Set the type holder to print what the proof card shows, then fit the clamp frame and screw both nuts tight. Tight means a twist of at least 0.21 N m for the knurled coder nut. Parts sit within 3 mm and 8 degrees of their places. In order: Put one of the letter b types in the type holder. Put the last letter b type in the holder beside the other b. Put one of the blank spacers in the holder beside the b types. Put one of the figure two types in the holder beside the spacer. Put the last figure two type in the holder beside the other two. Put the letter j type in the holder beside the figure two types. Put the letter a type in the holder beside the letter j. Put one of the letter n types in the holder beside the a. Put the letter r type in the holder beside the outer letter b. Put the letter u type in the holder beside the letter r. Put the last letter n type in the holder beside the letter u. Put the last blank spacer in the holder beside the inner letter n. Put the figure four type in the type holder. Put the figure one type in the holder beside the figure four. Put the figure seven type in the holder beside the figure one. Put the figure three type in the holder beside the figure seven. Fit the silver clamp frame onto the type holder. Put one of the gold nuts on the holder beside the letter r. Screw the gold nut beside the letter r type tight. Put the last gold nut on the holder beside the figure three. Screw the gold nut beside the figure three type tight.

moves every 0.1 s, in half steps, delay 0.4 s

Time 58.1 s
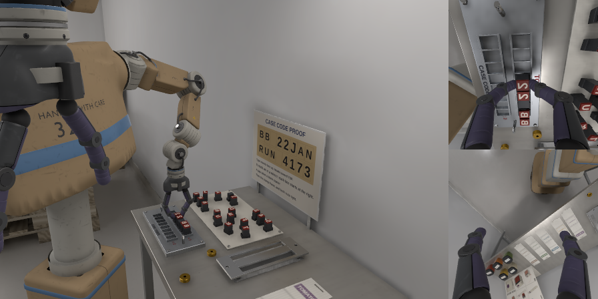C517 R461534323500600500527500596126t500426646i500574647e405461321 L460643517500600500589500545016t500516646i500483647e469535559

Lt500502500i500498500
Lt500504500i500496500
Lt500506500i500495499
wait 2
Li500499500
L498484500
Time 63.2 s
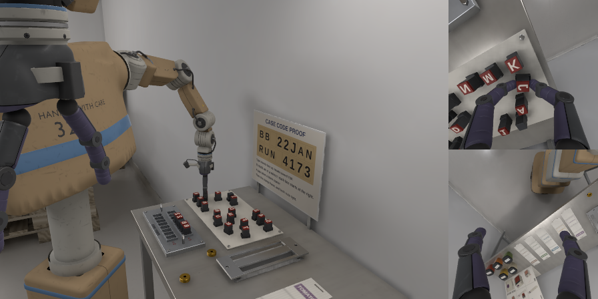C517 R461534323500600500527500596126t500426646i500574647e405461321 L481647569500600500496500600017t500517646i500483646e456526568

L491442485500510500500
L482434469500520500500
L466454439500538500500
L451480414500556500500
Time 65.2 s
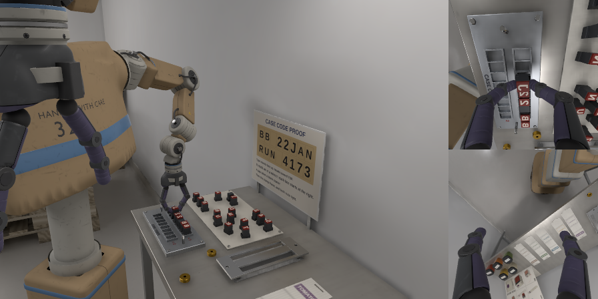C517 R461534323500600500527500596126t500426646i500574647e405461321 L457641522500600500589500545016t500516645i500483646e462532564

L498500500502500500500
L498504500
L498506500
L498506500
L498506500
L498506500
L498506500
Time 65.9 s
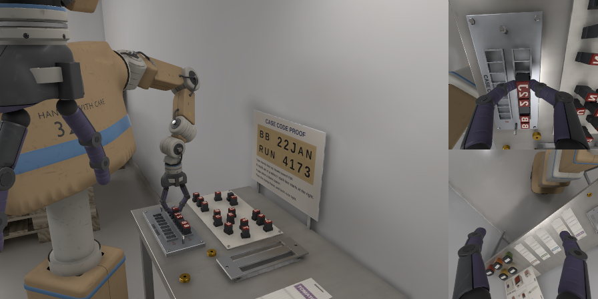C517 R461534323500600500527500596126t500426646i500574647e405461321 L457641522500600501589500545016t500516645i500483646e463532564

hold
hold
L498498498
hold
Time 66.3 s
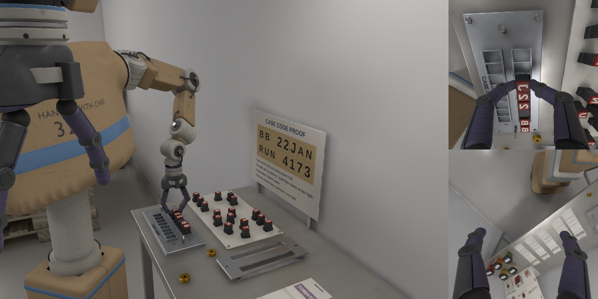C517 R461534323500600500527500596126t500426646i500574647e405461321 L457643522500600501589500545016t500516645i500483646e464534563

Lt500491497i500514495
Lt500497499i500505499
Lt500501500i500499500
Lt500503500i500497500
Lt500504500i500496500
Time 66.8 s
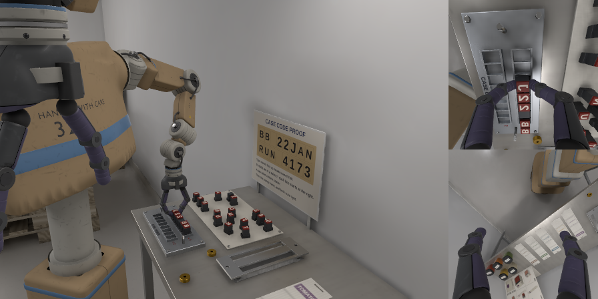C517 R461534323500600500527500596126t500426646i500574647e405461321 L457644522500600501589500545016t500516645i500483646e464534563

hold
L498498500t500503500
hold
L498494500i500499500
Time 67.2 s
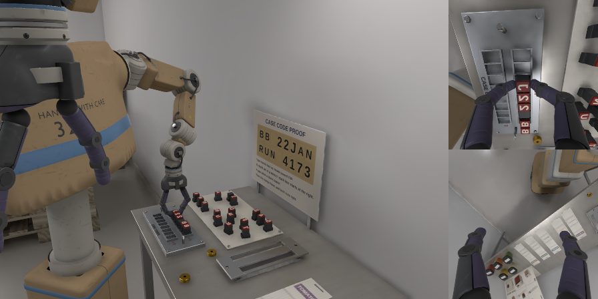C517 R461534323500600500527500596126t500426646i500574647e405461321 L457644522500600501589500545023t500520646i500480646e464534563

L498472500t500501500i500499500
L503450506
L522456530
L548474558500502500500
L562488576500506500500
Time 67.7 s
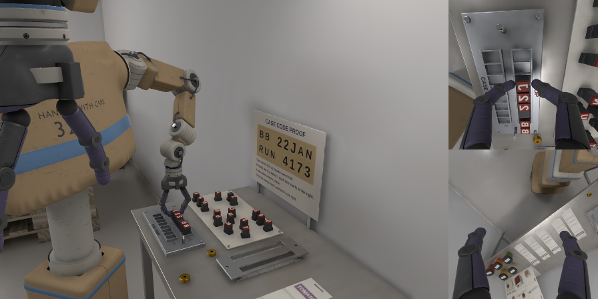C517 R461535323500600500527500596126t500426646i500574647e405461321 L457643522500600501589500545028t500523646i500478647e463532564

L565496581500506500500
L567498583500506500500
L566496579500506500500
L566496579500506498500
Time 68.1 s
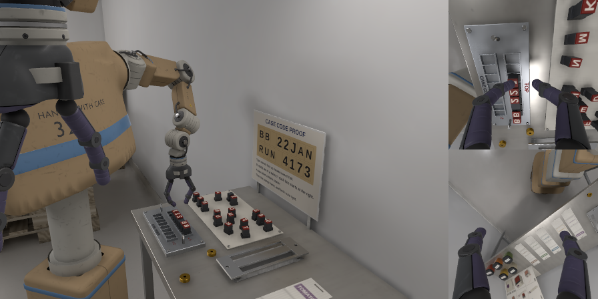C517 R461534323500600500527500596126t500426646i500574647e405461321 L464636531500600500590500544029t500523646i500477647e455524569

L564498579502506498500
L559498572502504500500
L553500561502504500500
L540508549
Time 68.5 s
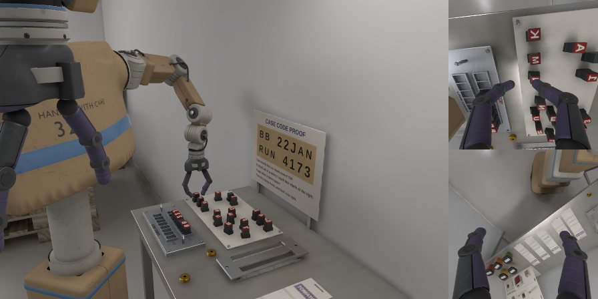C517 R461534323500600500527500596126t500426646i500574647e405461321 L479635549500600499592501540029t500523646i500477647e452522570

L527514535502502498500
L514516518
L503514506
L496508501
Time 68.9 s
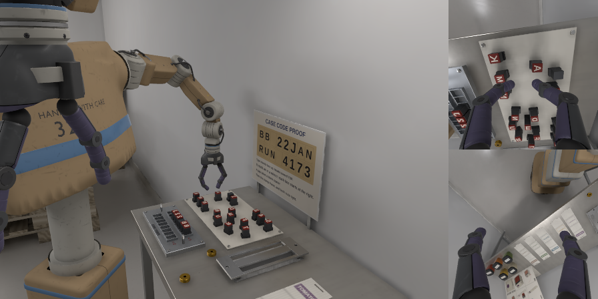C517 R461534323500600500527500596126t500426646i500574647e405461321 L491636564500600499593501537029t500523646i500477647e457524568

hold
L498498498500500500500
hold
hold
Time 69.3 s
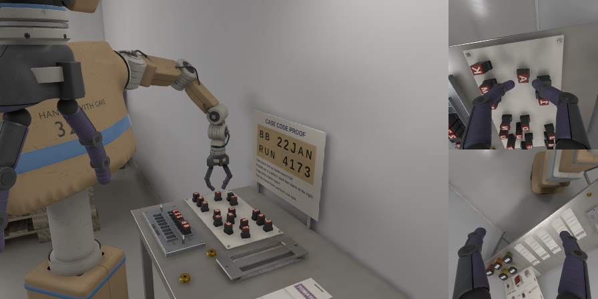C517 R461534323500600500527500596126t500426646i500574647e405461321 L494640568500600500593500536029t500523646i500477647e460526567

L498506498
L498516498500498500500
L498518498
L498518498
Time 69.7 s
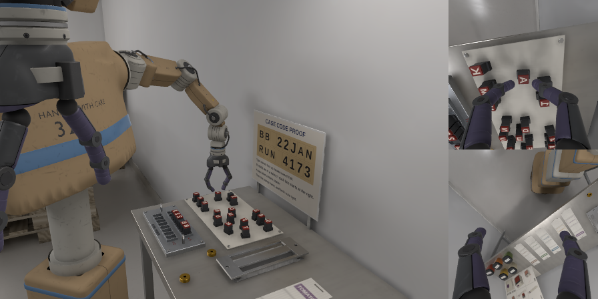C517 R461534323500600500527500596126t500426646i500574647e405461321 L494640568500600500593500536029t500523646i500477647e460526567

L498514498
L498510498
hold
hold
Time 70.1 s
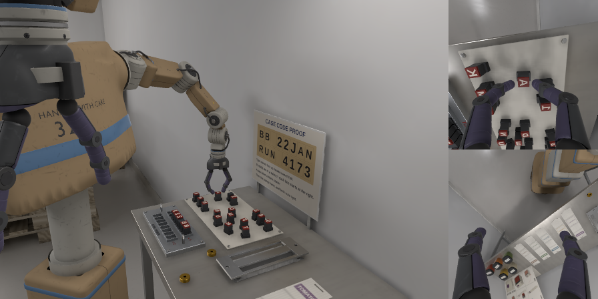C517 R461534323500600500527500596126t500426646i500574647e405461321 L494644568500600500593500537029t500523646i500477647e462529565

hold
hold
hold
hold
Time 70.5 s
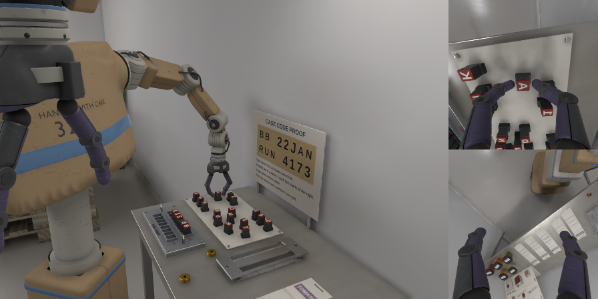C517 R461534323500600500527500596126t500426646i500574647e405461321 L495647568500600500593500537029t500523646i500477647e463530564

hold
Lt500496500i500505500
hold
Lt500496500i500505500
Lt500496500i500505500
Lt500496500i500505500
Lt500498499i500504498
Lt500493497i500511495
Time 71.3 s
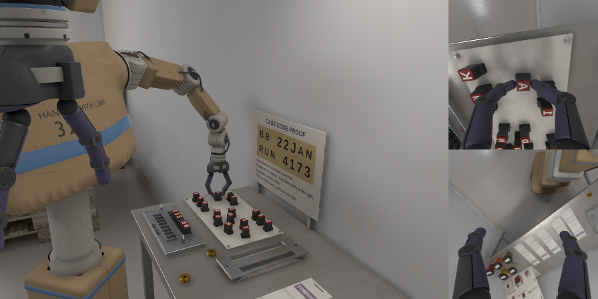C517 R461534323500600500527500596126t500426646i500574647e405461321 L494647568500600500593500537020t500519646i500482647e463530564

Lt500489495i500518492
L496486499t500487495i500518492
L496470499i500518493
L495452495
L489436488
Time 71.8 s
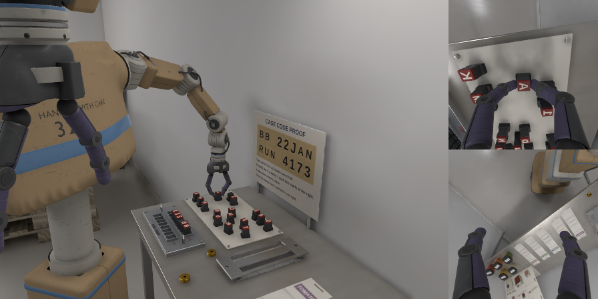C517 R461534323500600500527500596126t500426646i500574647e405461321 L494647568500600500593500537017t500518646i500484646e463530564

L470442471500498500500
L445464448500496500500
L430484432500496500500
L424492425500496502500
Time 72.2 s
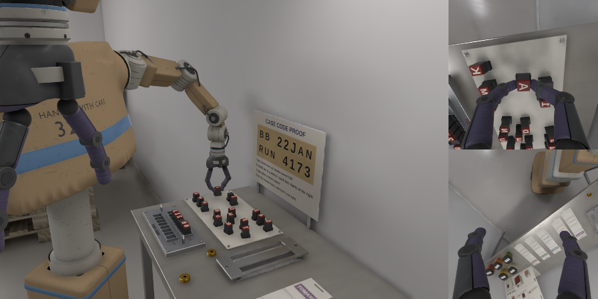C517 R461534323500600500527500596126t500426646i500574647e405461321 L494639567500600500593500537016t500517645i500484646e460527567

L424496425498494502500
L425498427498494500500
L422498426498494500500
L425498427498496500500
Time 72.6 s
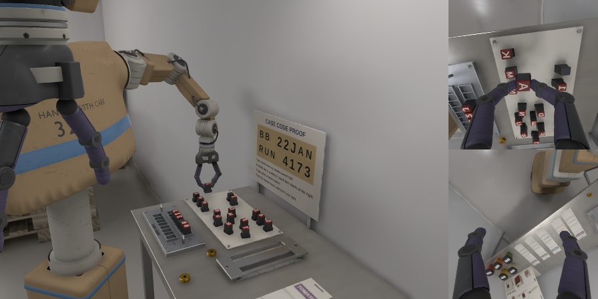C517 R461534323500600500527500596126t500426646i500574647e405461321 L480633554500600501592499539016t500517645i500484646e450520571

L429500430500496500500
L435504439500496500500
L450514455
L473528475
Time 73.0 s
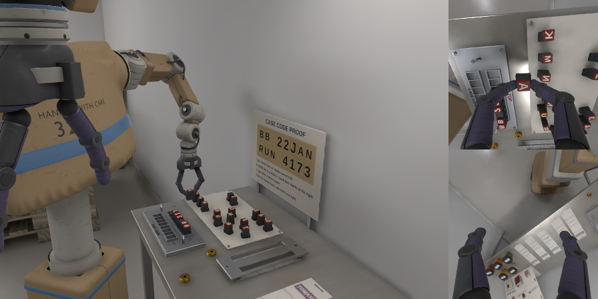C517 R461534323500600500527500596126t500426646i500574647e405461321 L467633539500600500590500543016t500517645i500484646e449520572

L487532488498500500500
L495524497
L496514499
hold
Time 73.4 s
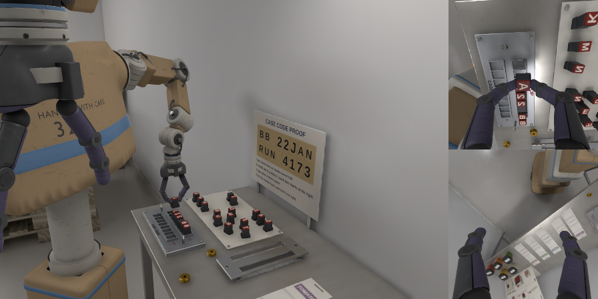C517 R461535323500600500527500596126t500426646i500574647e405461321 L455637527500600501589499545016t500517645i500484646e455527569

hold
hold
hold
hold
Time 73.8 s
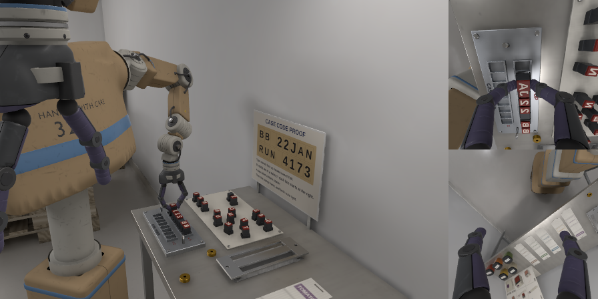C517 R461534323500600500527500596126t500426646i500574647e405461321 L454641527500600500589500545016t500517645i500484646e456529568

hold
L498498500
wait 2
L498500498502498500500
L497502496
L498504498
L498506500e511504494
L498506500
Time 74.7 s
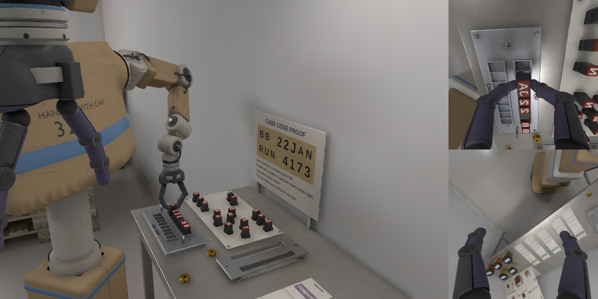C517 R461534323500600500527500596126t500426646i500574647e405461321 L454641527500600500589500545016t500517645i500484646e456529568

L498506498
L498506498
L498506500
hold
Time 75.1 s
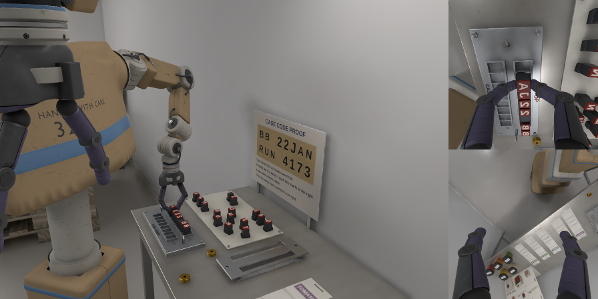C517 R461535323500600500527500596126t500426646i500574647e405461321 L454642527500600501589499546016t500517645i500484646e458531567

hold
hold
Lt500493498i500510497
Lt500499500i500501500
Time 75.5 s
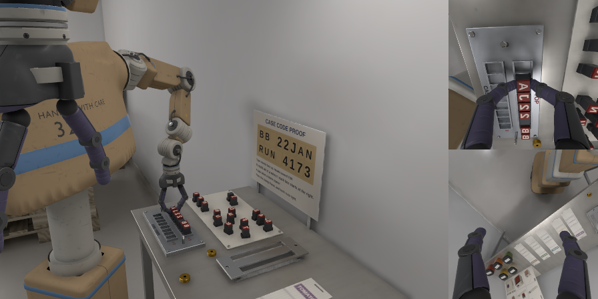C517 R461534323500600500527500596126t500426646i500574647e405461321 L454644527500600501589500546016t500517645i500484646e459532566

Lt500502500i500498500
Lt500504500i500496500
hold
Li500497500
Lt500501500i500497500
Lt500501500
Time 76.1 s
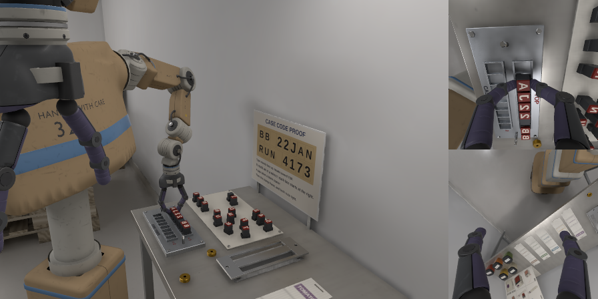C517 R461534323500600500527500596126t500426646i500574647e405461321 L454644527500600501589500546019t500519646i500482647e459532566

L498486498t500501500
L498464498t500501500
L510454510500502500500
L540462527500504500500
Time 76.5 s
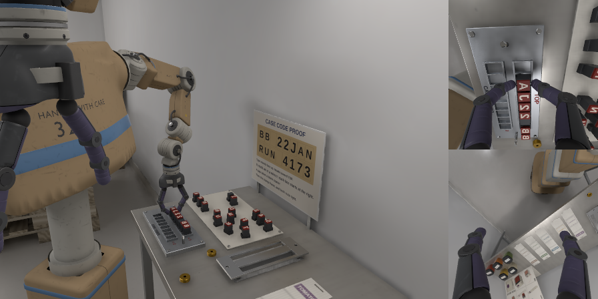C517 R461534323500600500527500596126t500426646i500574647e405461321 L454644527500600501589500546027t500522646i500478647e459532566

L565476540500508500500
L577490548500510500500
L577496550500510500500
L572500545500510500500
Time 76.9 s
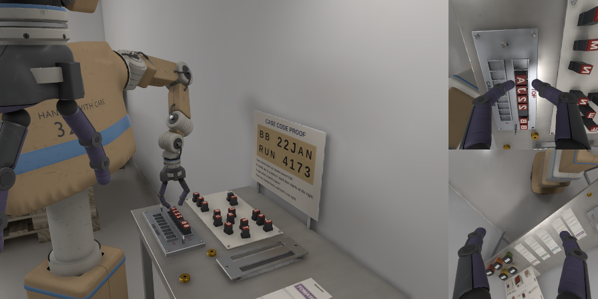C517 R461534323500600500527500596126t500426646i500574647e405461321 L458636529500600500590499544029t500523646i500477647e455526569

L560504537500508500500
L544512528
L528516517502502500500
L512516508502502500500
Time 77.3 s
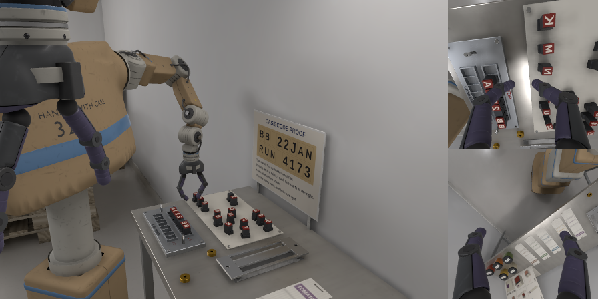C517 R461534323500600500527500596126t500426646i500574647e405461321 L475636540500600500593500537029t500523646i500477647e454523570

L500512502
hold
hold
hold
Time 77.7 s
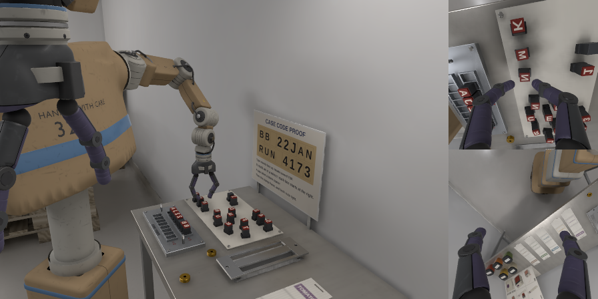C517 R461534323500600500527500596126t500426646i500574647e405461321 L482639544499600500594501535029t500523646i500477647e457525568

L500508500
L500518500
L498520500
L496518499
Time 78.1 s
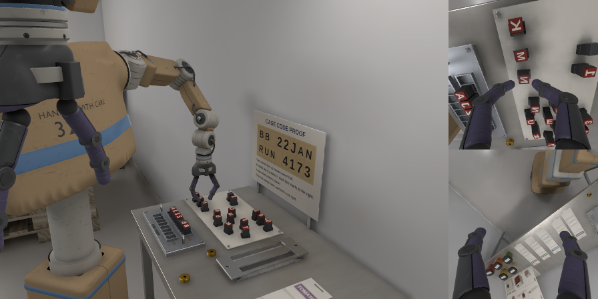C517 R461534323500600500527500596126t500426646i500574647e405461321 L482640544500600500594500535029t500523646i500477647e458526568

L498514498
L498510498
hold
hold
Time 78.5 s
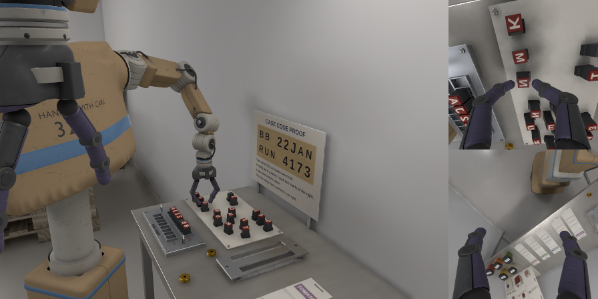C517 R461534323500600500527500596126t500426646i500574647e405461321 L482645545500600500594500535029t500523646i500477647e460528566

hold
Lt500495500i500505500
hold
Lt500495500i500505500
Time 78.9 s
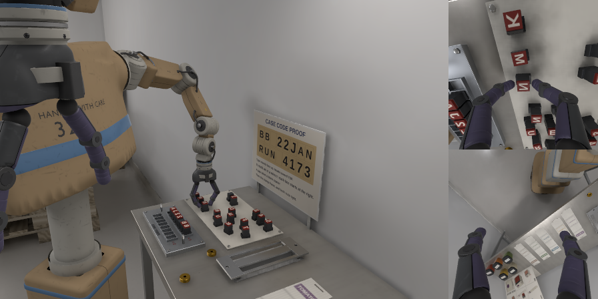C517 R461534323500600500527500596126t500426646i500574647e405461321 L482646545500600500594500535029t500523646i500477647e461529566

Lt500495500i500505500
Lt500499500i500501500
Lt500495498i500508497
Lt500491496i500516494
Lt500488495i500520492
L498490498t500488495i500519492
